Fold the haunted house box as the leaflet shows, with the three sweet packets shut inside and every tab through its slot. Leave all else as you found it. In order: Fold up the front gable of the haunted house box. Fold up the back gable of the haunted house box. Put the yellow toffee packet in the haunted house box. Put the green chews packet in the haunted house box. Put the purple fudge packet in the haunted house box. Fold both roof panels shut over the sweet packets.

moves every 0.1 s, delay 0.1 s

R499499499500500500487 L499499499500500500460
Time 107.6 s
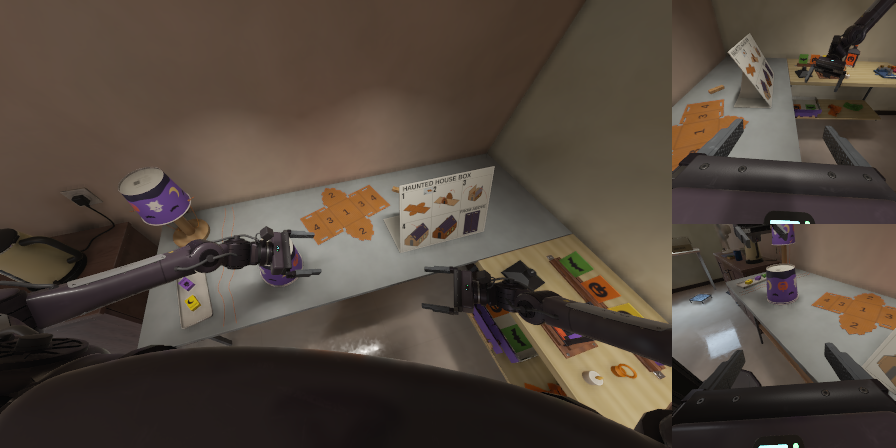C554 R570672314412540525526498596110e628573251 L488648329590537522522504403110e382582262

R497496502497503498500 L500495500499498501460
R493492506493508495500 L502487501497494504460
R490489507491511492500 L503481501495491506500
R490487507490511491500 L503477502494490507460
R490486508490511492500 L504477503493489507500
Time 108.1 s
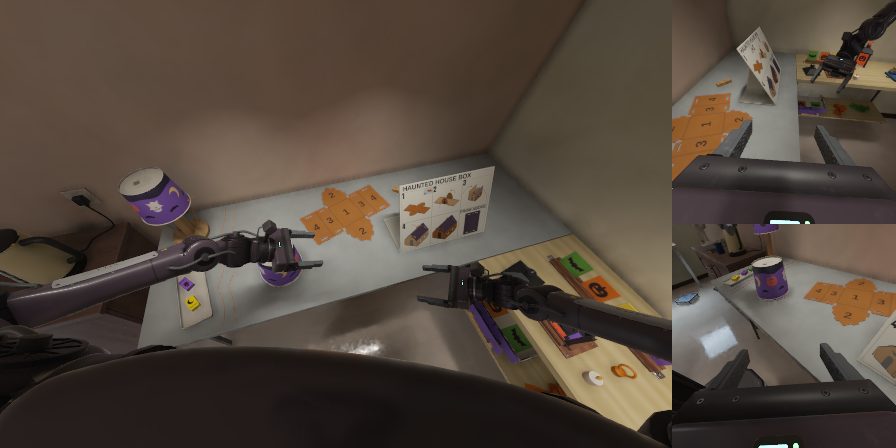C554 R567668317419551531538505592097e630569249 L489642330585544528532500405079e381579261

R490487509489512492500 L506477503493489507500
R490487508489512492500 L509478504493489507500
R490486507490512491500 L511479505493489507500
R490486506490512491500 L514482505493489507500
R491485506489512492500 L516485505493489508500
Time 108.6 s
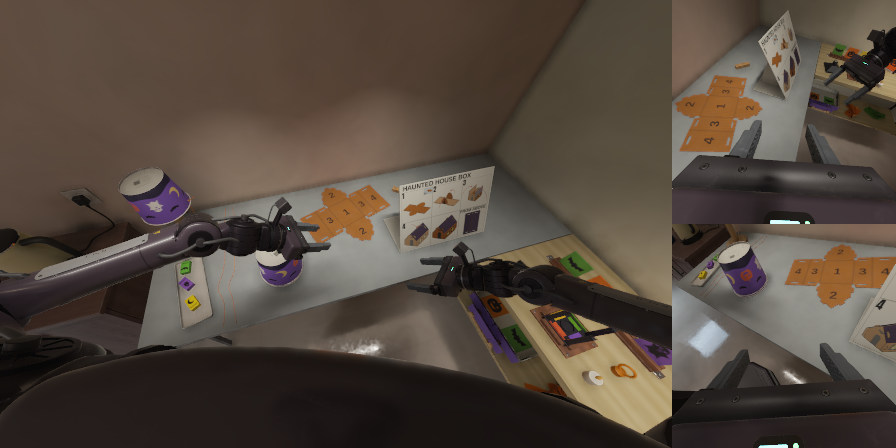C554 R561660322439571535562515577097e632562246 L494629334570561539553492416060e382578267

R492484504489512492500 L519489506493489508500
R493483503489512492500 L521493507493489507500
R494483501489512492500 L521498507493489507500
R495482499489511491500 L522501507493489508500
R497482495490511491500 L522503507493489508500
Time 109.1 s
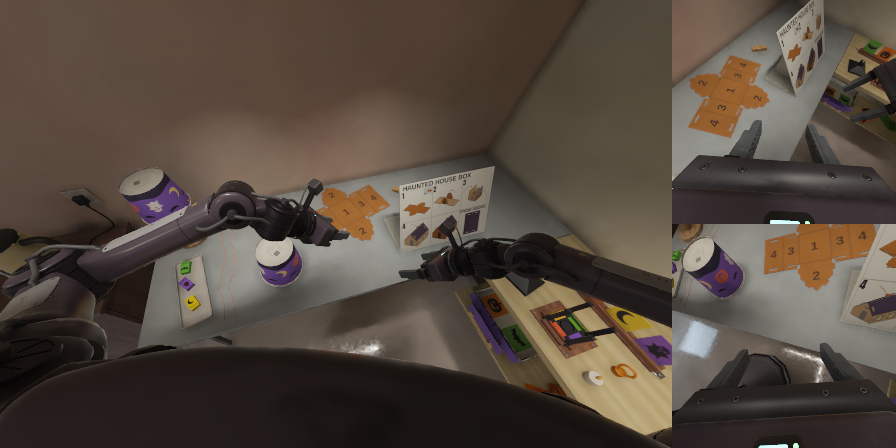C554 R558652323457585531579518559097e632560249 L504626337553573542569490429060e394586281

R501482492490512492500 L521506506493488507500
R504484488489512492500 L520509505493489507500e547500531
R507486484489512491500 L520510505493489508500e546491532
R510489482489512491500 L519511505493489508500e545485530
R512491482489512492500 L518512505493489507500e544483525
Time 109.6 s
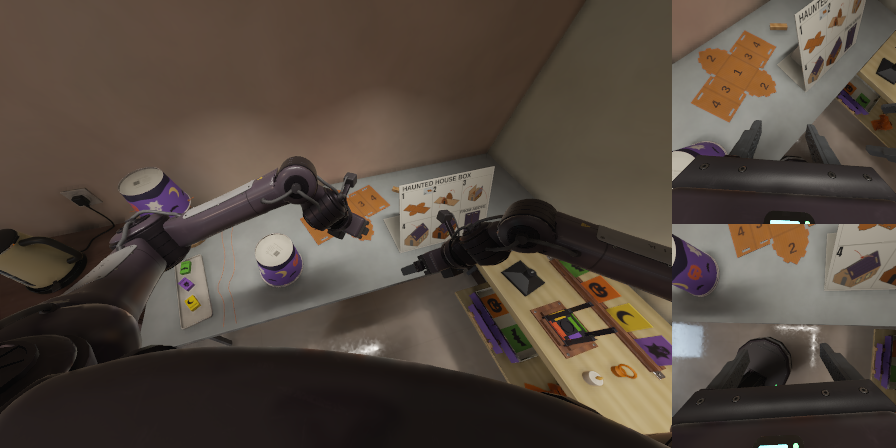C554 R560644317478595521592513536097e630557256 L516631342533585540584493446060e419588300

R512493481489512492500 L518513505493488507500e544482520
R513495480489512491500 L518513504493488507500e546482516
R513496481489511492500e494492515 L516511503494490507500e541483512
R512496482490511492500e494489514 L512508502495492506500e534482509
R508496487494508494500e495491511 L507504501497495503500e521488505
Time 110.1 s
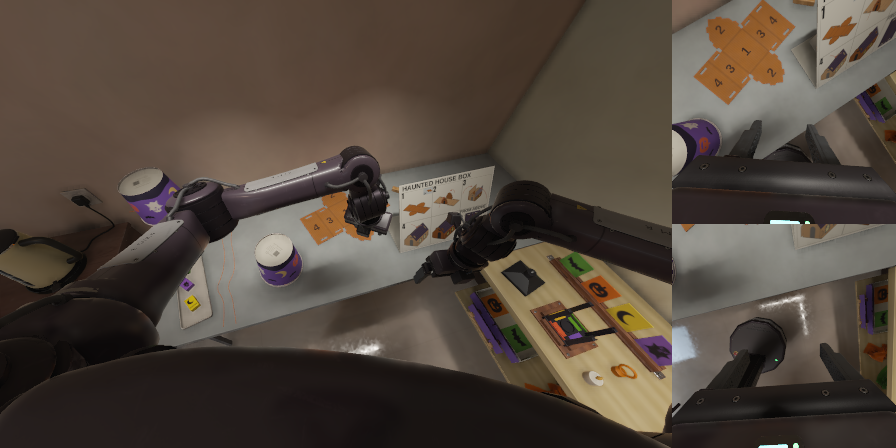C554 R568641308496600504599503513097e627554261 L526638345513593534594499465060e443578310

R502498493497503497500 Le508496501
L498500499
hold
hold
hold
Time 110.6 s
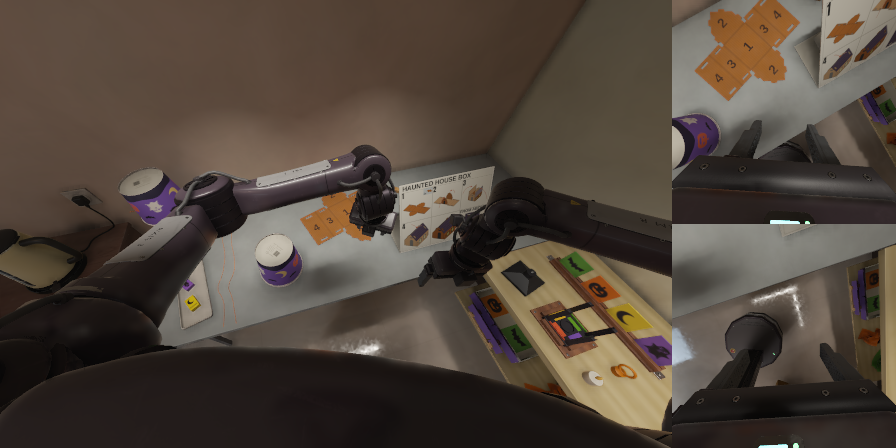C554 R570640305500600500600500508097e626551264 L528639345511594532595500468060e448575312

hold
R499499498 L499498498
R498499498
L498498498
hold
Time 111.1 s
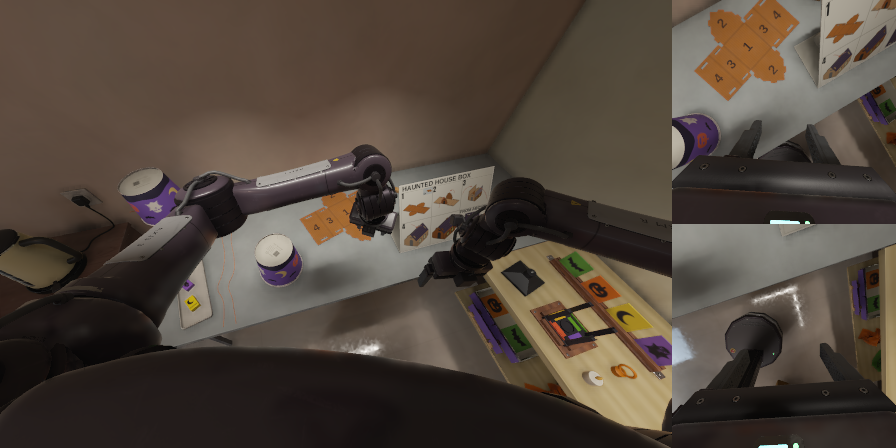C554 R570640305500600500600500508097e626551264 L527639345511594532595500468060e447575312

hold
B501500501
B505498506
B512494515
B520491526
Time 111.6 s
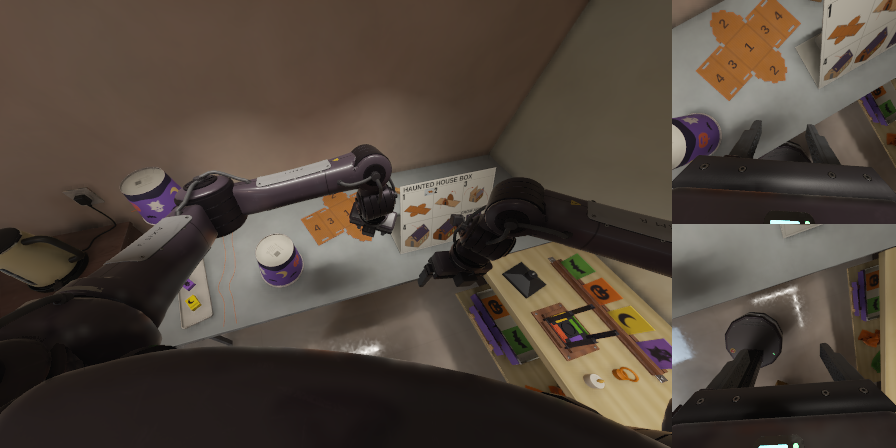C554 R570640306500600500600500508097e626551264 L528639345511594533595500468060e448575312

B527488536
B533485544
B539483550
B543483555
B545482558
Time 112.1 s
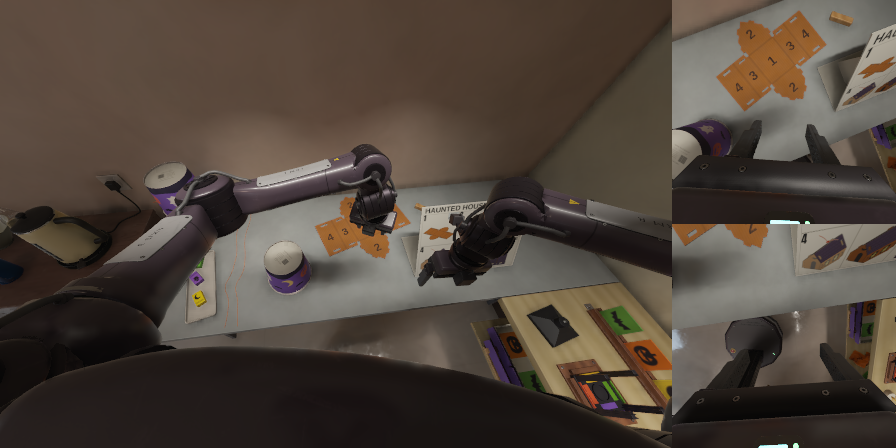C554 R569641306500600500600500508097e625551265 L527639346511594532595500468060e447575312

R497498498500500500500 B545481560
B545482560
R499499498 B543483556
B540483552
B535485546
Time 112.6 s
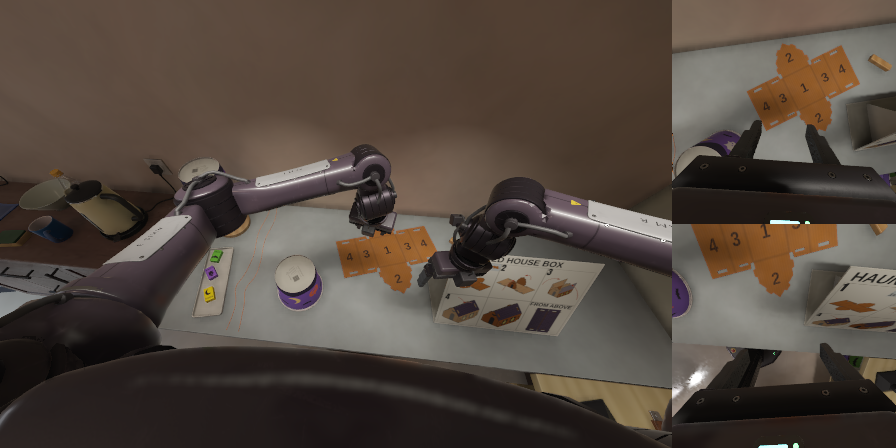C554 R569640305500600500600500508097e625551259 L527639345511594532595500468060e448575310

B529488538
B522490529
B515493520
B507497510
hold
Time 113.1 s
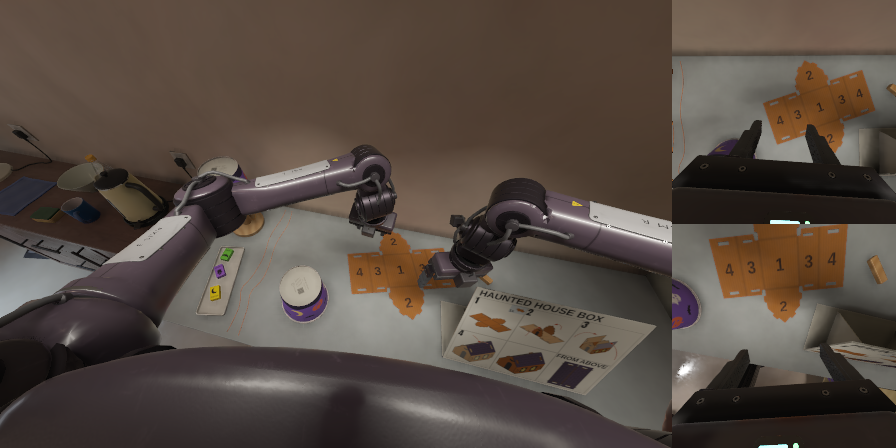C555 R569640304500600500600500508097e626551262 L527639344511594532595500468060e447575310

hold
hold
hold
hold
hold
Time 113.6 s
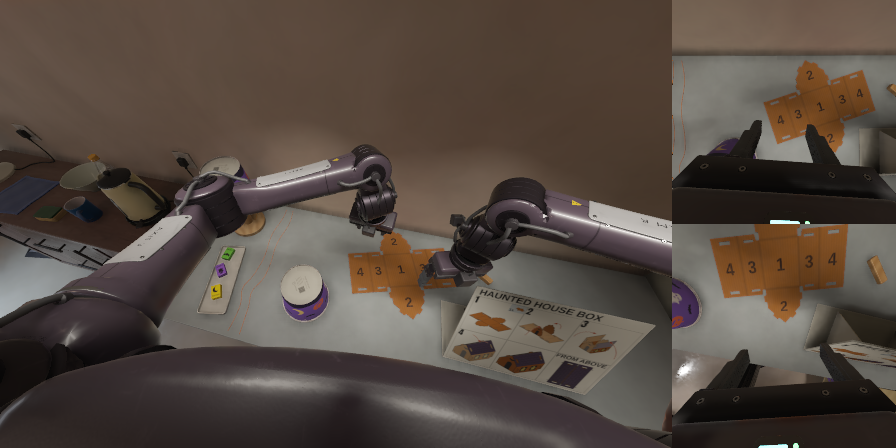C554 R570640305500600500600500508097e626551264 L528639345511594532595500468060e448575312

R499502499e499503501 L499502499e501503500
R498507497e500508501 L498506497e501508500
R499512497e499514501 L498512497e501513500
R499516499e499518501 L499516498e501517500
R499520500e499520502 L499520500e501520500
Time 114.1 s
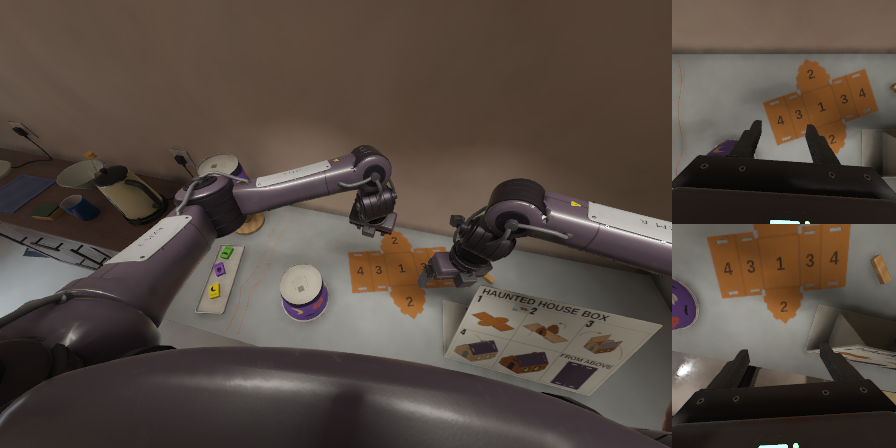C554 R570641305500600500600500508097e626551264 L527639345511594532595500468060e448574312

R499524500e499522503 L499524500e501522499
R499521500e499521502 L498522499e500521499
R499518499e499519502 L498519498e501519500
R498519498e499520502 L499519498e501520500
R498519498e499520501 L499518499e501520500
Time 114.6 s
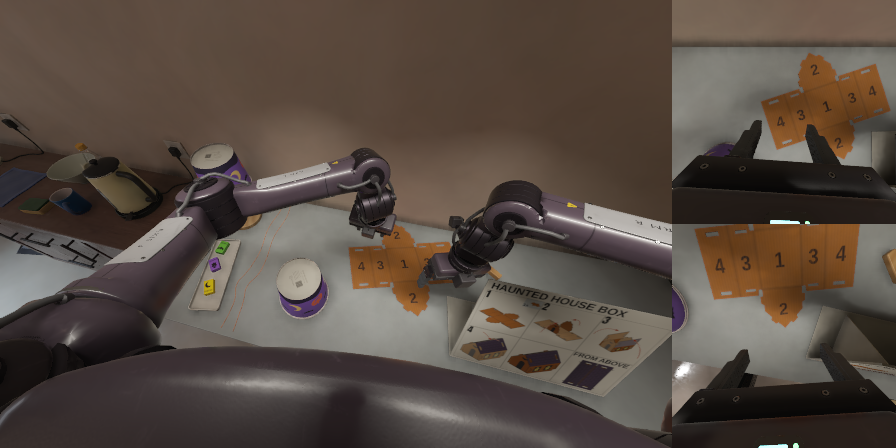C554 R570642305500600500600500508097e626552264 L527641345511594532595500468060e447576311

R499519499e499520501 L499519499e501519500
R499518500e499519501 L499518499e501518500
R499517499e499518502 L499517499e501518500
R499517499e499518501 L499517499e501518500
R499515499e499518501 L498516499e501517501
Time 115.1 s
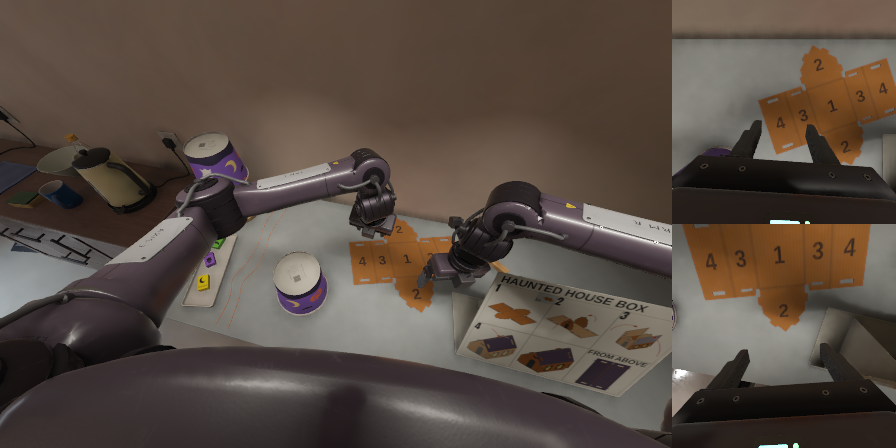C554 R570642305500600500600500508097e626551264 L527641345511594532595500468060e447575311

R499519499e499520501 L498519499e501520500
R499520499e499520502 L499520499e501521500
R499520499e499521502 L499520499e501520500
R499518499e499520501 L499518499e501519500
R499518499e499519501 L499518499e501519500
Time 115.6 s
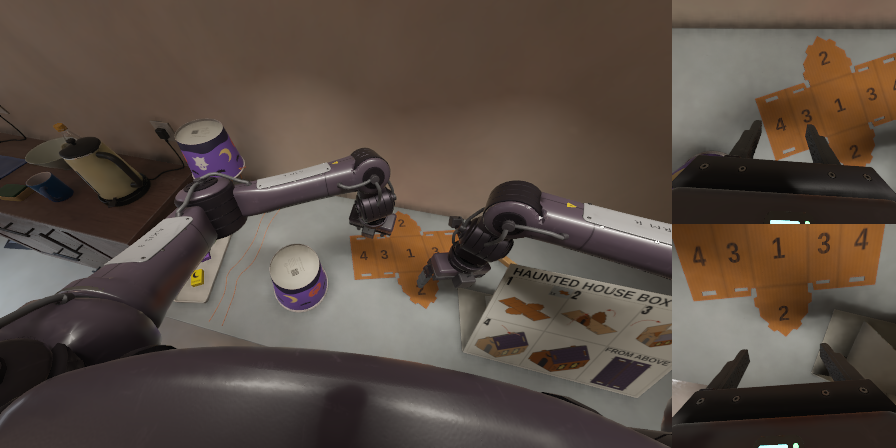C554 R570642305500600500600500508097e626552264 L527641345511594532595500468060e447576311

R499518499e499519501 L499518499e501519500
R499518499e499519501 L499518499e501519500
R499517499e499519501 L499517499e501519500
R499517499e499519501 L499517499e501519500
R499518499e499519501 L499518498e501519500
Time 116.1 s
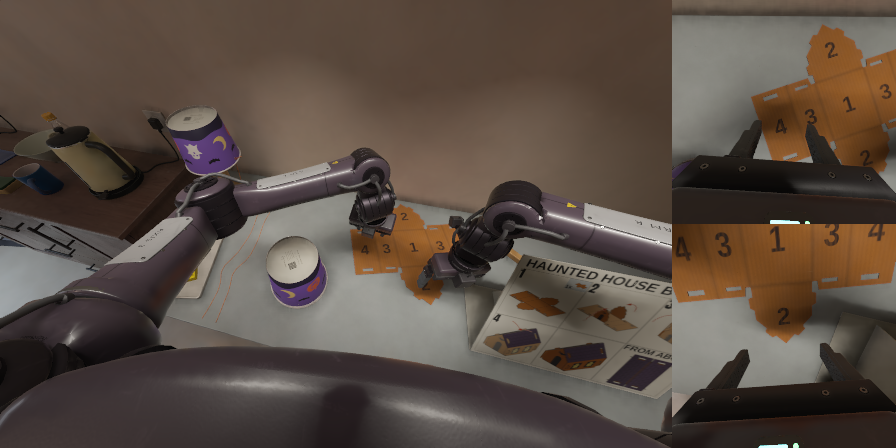C554 R570642305500600500600500508097e626551264 L527641345511594532595500468060e447575311

R499518499e499519502 L499518498e501519500
R499517499e499519501 L499517499e501518501
R499514499e500519501 L499514500e501518501
R499509499e500514501 L499509499e501513501
R499504499e499507501 L499503499e501507500
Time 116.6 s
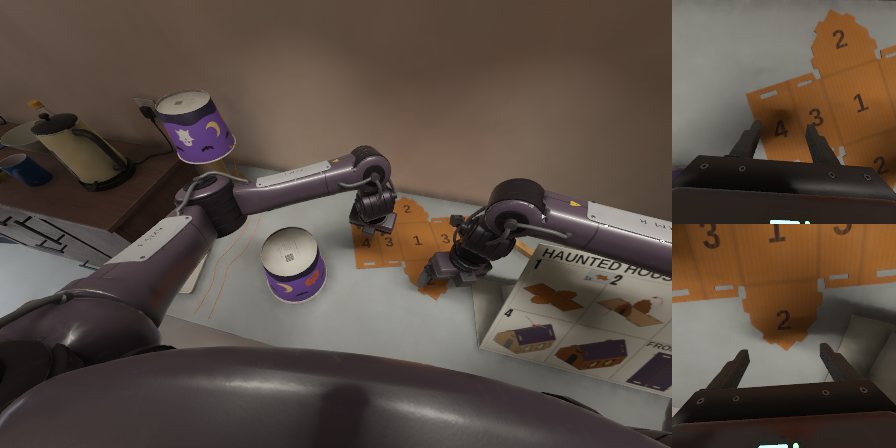C554 R570640305500600500600500508097e626551264 L527639345511594532595500468060e448575312

Le501501500
hold
hold
R500509500e498499504 L500509499e501497501
R500518500500500500497e497499506 L501519499e501496501
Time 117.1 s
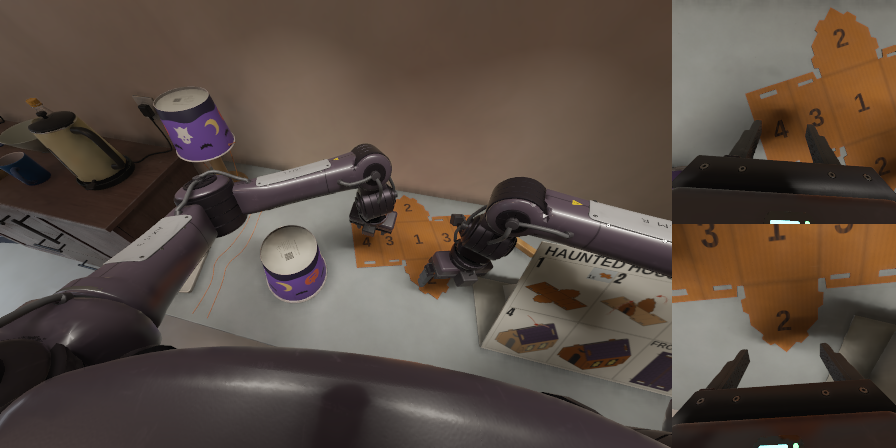C554 R570641305500600500600500508097e626551264 L528639345511594532595500468060e448575312

R500524500e497503507 L501524500e503496501
R500525500 L501526500e502500500
R500520499 L500520500e502503499
R499512499 L499513499
R498508499 L499509498
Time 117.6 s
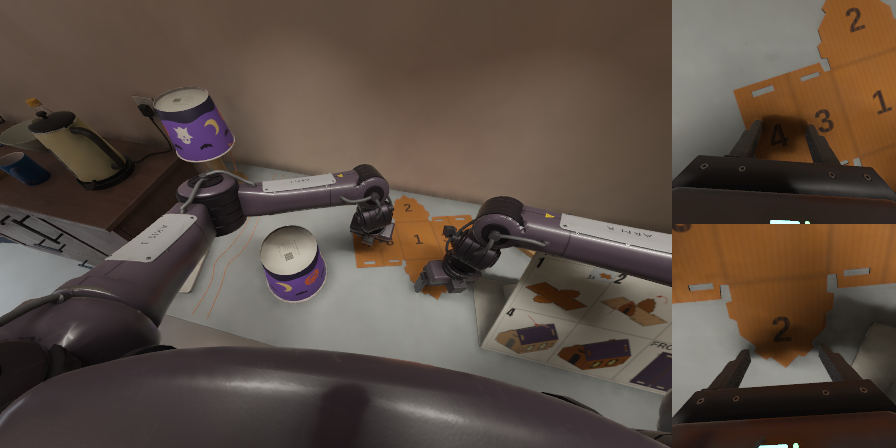C554 R570653305500600500600500508094e625553266 L528651345511594532595500468060e448574312

R499507499 L498507498
R499505499500500500497 L499504499
R499504499500500500497
R499504499500500500497
hold
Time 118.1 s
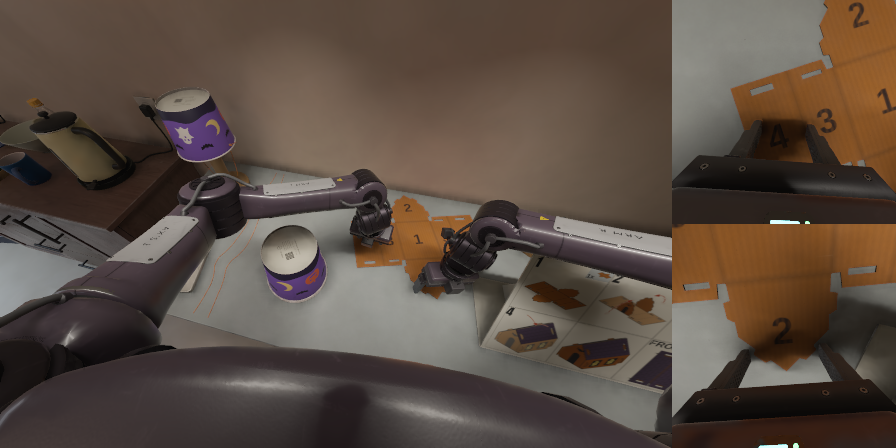C554 R570655306500600500600500508093e625554268 L529653346511594533595500468060e448576312

R500504499500500500497
hold
R500504499500500500497
hold
R499504499500500500497
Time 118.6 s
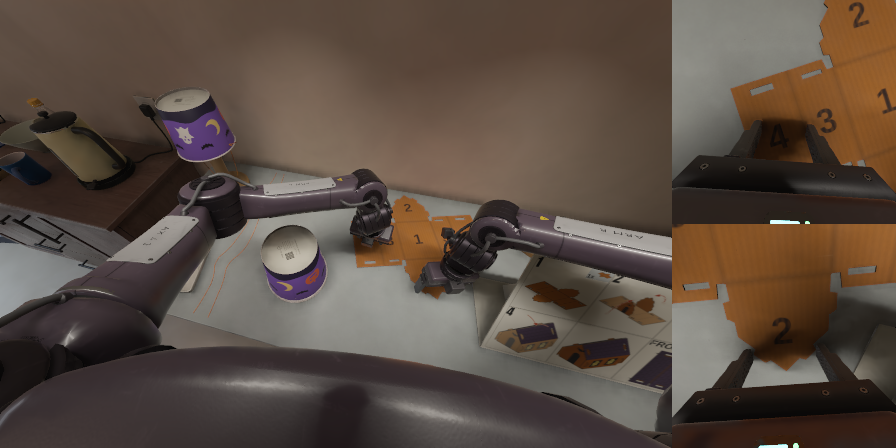C554 R571654306500600500600500508087e625554268 L529653346511594533595500468060e449575312

hold
R499504499500500500497
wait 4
R499499499
R499493500
R498484501
R498477504501500500500
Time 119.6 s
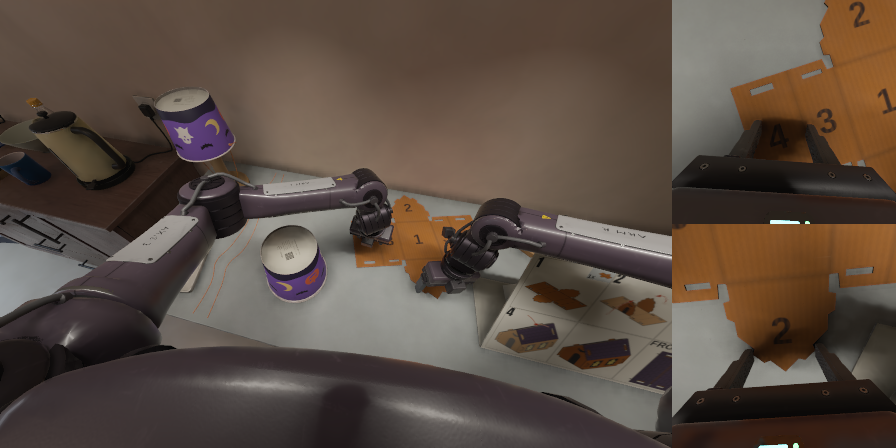C554 R570652306500600500600500508085e625554267 L529653346511594532595500468060e448575312

R498472510504500500500
R498468517506500501500
R497467526507500501500
R496471533508500501500
R496478540508500500500
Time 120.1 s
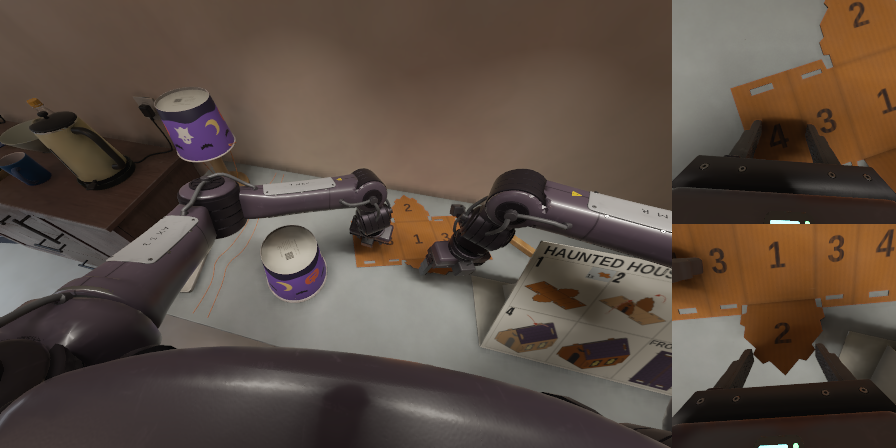C554 R570637314500600507600500508085e626549266 L528653346511594533595500468060e448575312

R496487543506500500500e489494519
R496497545501500500500e481494529
R495507545495500500500e473493538
R496517541493500500500e469495539
R496524536493500500500
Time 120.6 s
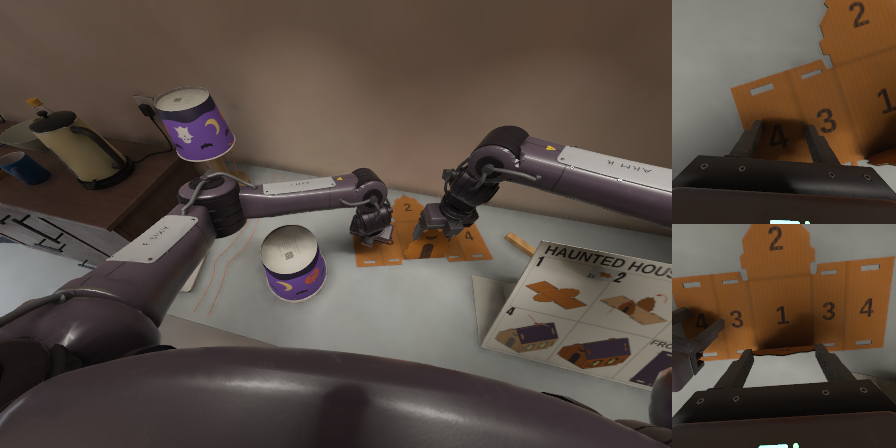C554 R568635340499600507600500508085e614544282 L529653346511594532595500468060e448575312

R497528527493500499500
R497530520493500499500
R498526512495500500500
R498520506496500500500 L499502499
R498513502 L499498499
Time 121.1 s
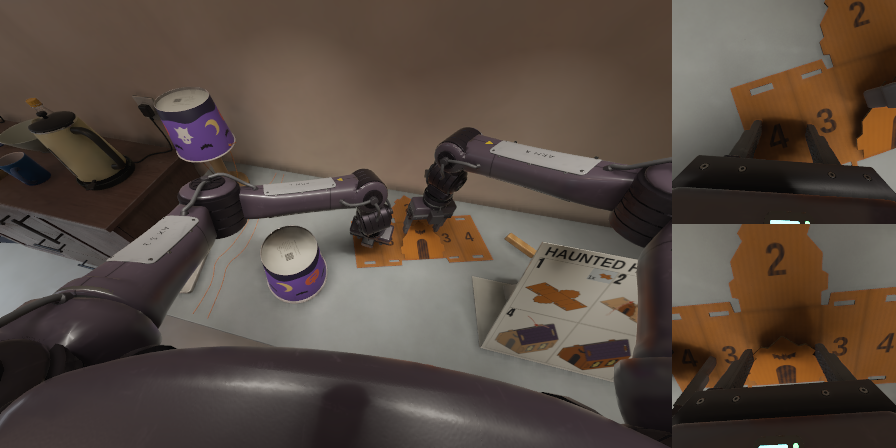C554 R567647350500600497600500508085e602549292 L529653345511594532595500468060e449575312

R498507499499500500500 L499493498
R497503496500499500500 L498490494
R496500492500497500500 L496491488501498500500
R494500487500495500497 L494495481500497500500e498495502
R492501484500493500500 L494498475500497500500e499492503
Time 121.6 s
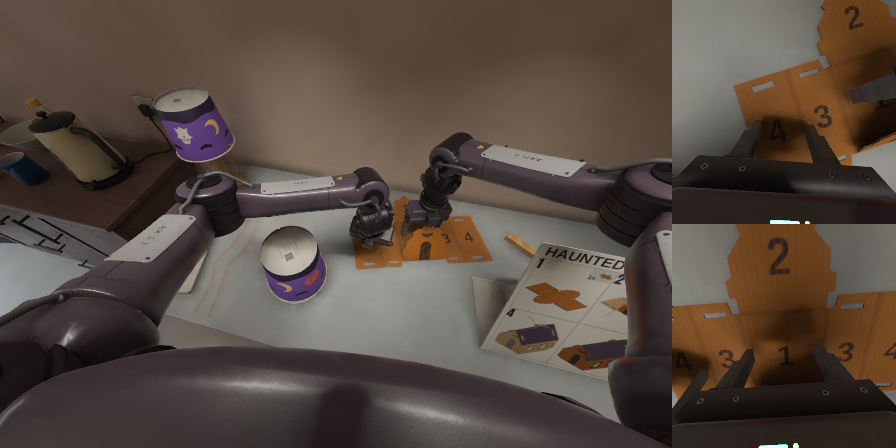C554 R566650348500600495599500511082e600551294 L528650342510594533595500470060e448575312

R490503481500491500500 L494499472500497500500e500488504
R490501481501491500497 L494500470500496500500e503486504
R492501485501493499500 L494500476500497500500e504488503
R496500492500497499497
hold
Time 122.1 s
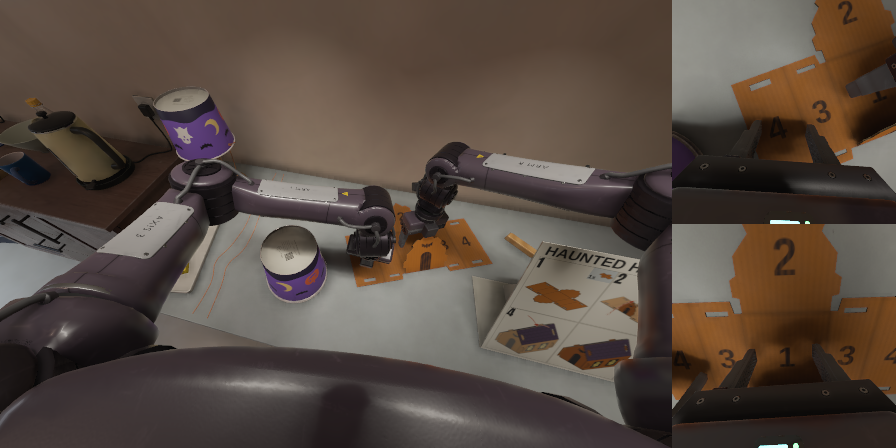C554 R562650341502600495597500525073e603550292 L525650328509594534597500475060e448568314

R499500500501500500497
hold
R500499499500500500497
hold
R499500499500500500497
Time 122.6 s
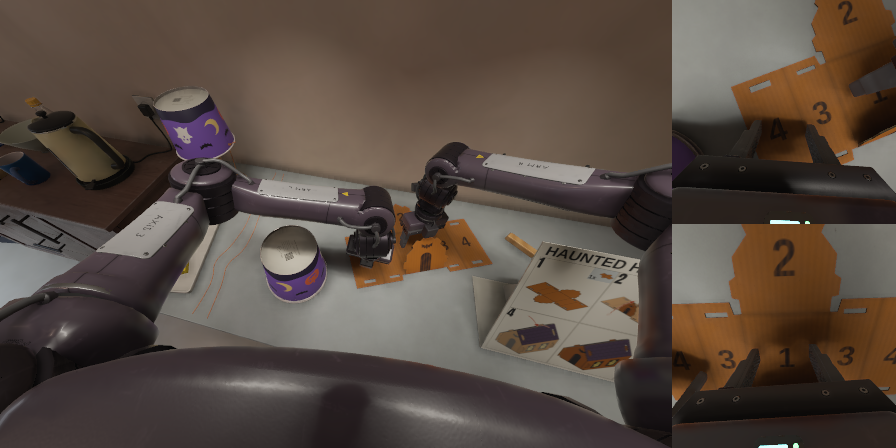C554 R562650340502600495597500525067e603550292 L525650328509594533597500475060e448568314

R499499499
R499499499500500500497
hold
R499499499500500500497
hold
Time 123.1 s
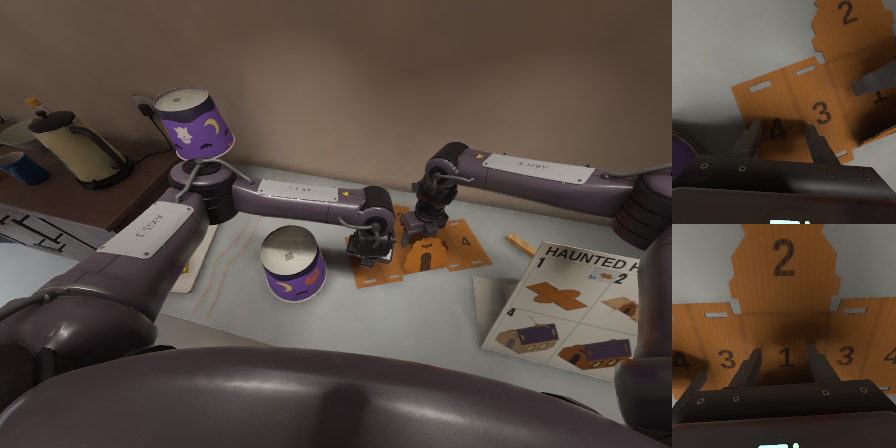C554 R562650340501600494597500525058e603550292 L525650328509594533597500475060e448568314

R499499499500500500497
hold
R499499499501500500497
hold
R500500499500500499497
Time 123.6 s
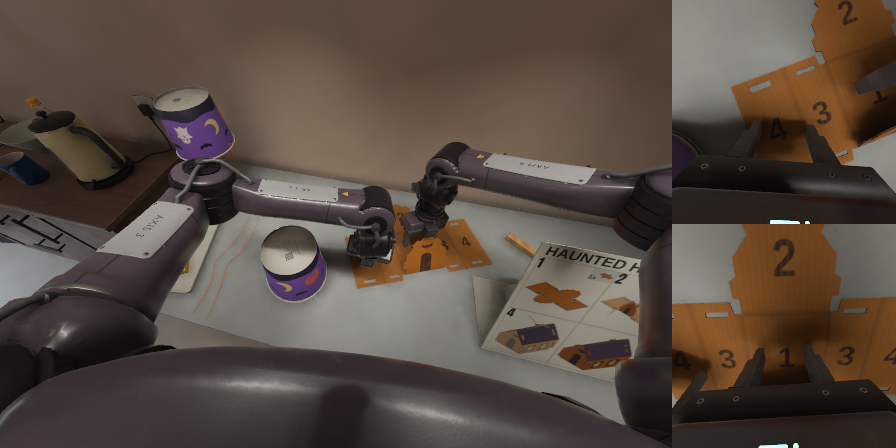C554 R562650340501600495597500525052e603550292 L525650328509594533597500475060e448568314

hold
R499500499500500500497
hold
R499499499500500500497
hold
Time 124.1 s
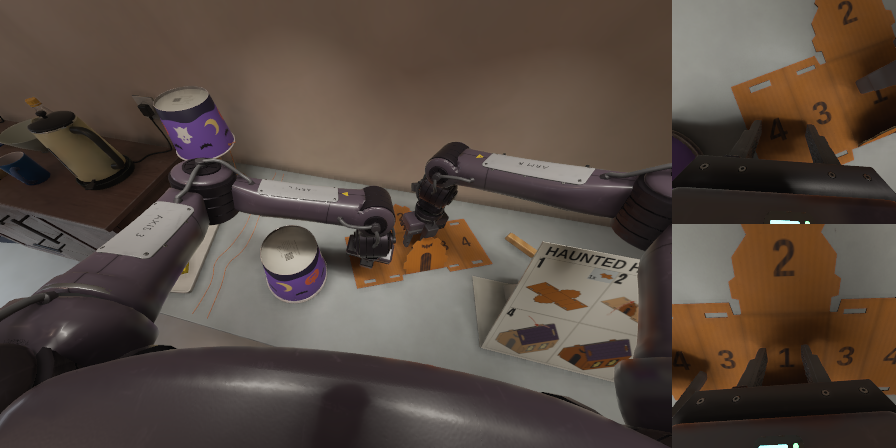C554 R562650340502600495597500525043e603550292 L525650328509594533597500475060e448568314

R499499499500500500497
hold
R499499499501500500497
hold
R499499499500500500497
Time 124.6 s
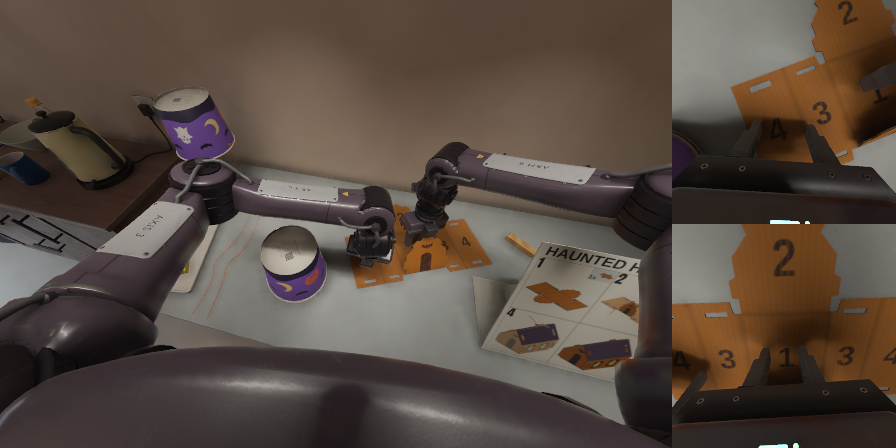C554 R562650340502600495597500525037e603550292 L525650328509594533597500475060e448568314

hold
R499500499500500500497
hold
R500499499500500500497
hold
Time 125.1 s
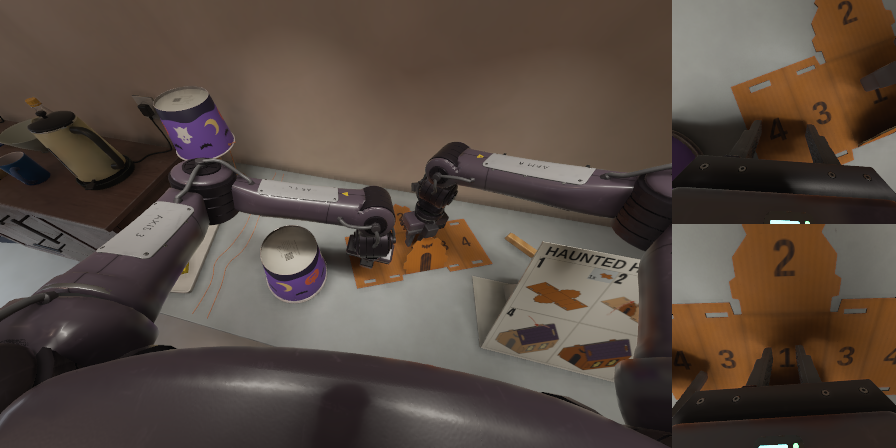C554 R562650340501600495597500525028e603550292 L525650328509594533597500475060e448568314

R499500499500500499497
R499500499
R499500499500500500497
R499499499
R499499499501500500497
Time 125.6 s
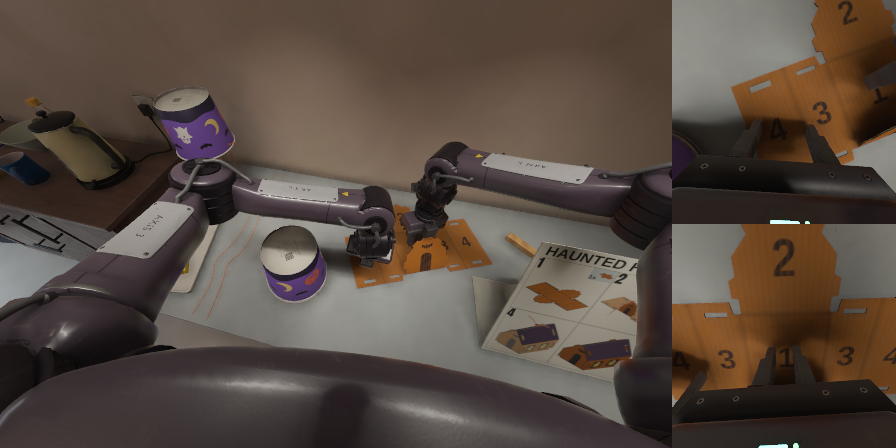C554 R562650340502600494597500525022e603550292 L525650328509594533597500475060e448568314

hold
R499499499500500500497
hold
R499500499500500500497
hold
